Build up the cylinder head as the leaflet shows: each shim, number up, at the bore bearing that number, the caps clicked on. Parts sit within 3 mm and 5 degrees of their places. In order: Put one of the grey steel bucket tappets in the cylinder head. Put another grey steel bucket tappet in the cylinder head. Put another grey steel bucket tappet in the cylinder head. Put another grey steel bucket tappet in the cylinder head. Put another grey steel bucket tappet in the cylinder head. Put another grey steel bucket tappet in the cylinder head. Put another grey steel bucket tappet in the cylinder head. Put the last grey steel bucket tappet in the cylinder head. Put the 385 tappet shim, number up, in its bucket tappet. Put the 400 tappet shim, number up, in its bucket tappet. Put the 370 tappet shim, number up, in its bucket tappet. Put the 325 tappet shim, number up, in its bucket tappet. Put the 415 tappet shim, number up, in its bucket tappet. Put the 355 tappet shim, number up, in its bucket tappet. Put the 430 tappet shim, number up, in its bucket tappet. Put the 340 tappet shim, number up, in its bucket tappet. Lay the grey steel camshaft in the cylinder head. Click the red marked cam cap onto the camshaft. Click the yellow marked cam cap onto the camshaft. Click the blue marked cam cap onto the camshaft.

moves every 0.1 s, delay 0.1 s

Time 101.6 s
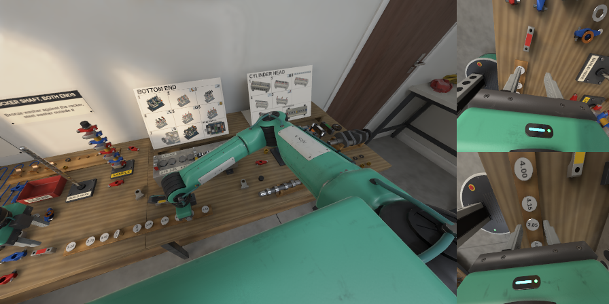C549 R459660303500600500472500596045e539584345 L338644278501600500471500596051e340560191

L458507468
L458507468
L459507468
L460506468500500501503
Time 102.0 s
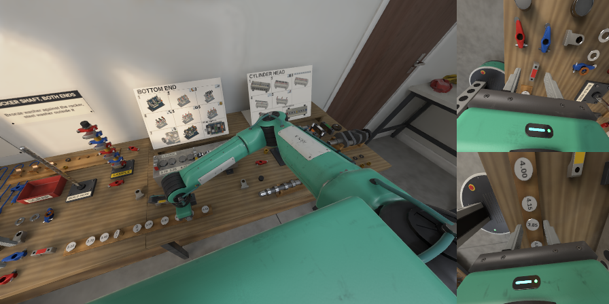C549 R459660303500600500472500596045e540584345 L319647264501600500471500596051e342557182

L459506468
L459508469
L463515471
L470521476
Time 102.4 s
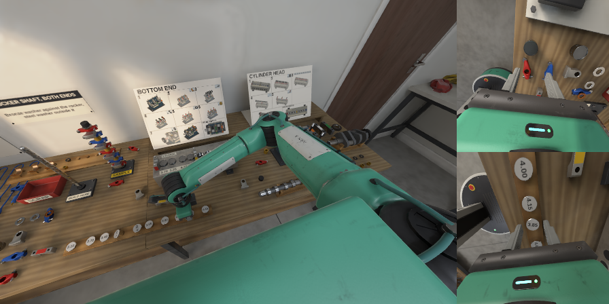C549 R459660303500600500472500596045e540584345 L300651250500600500471500596054e344556179

L484521486
L495517495
L501509499
L502502500
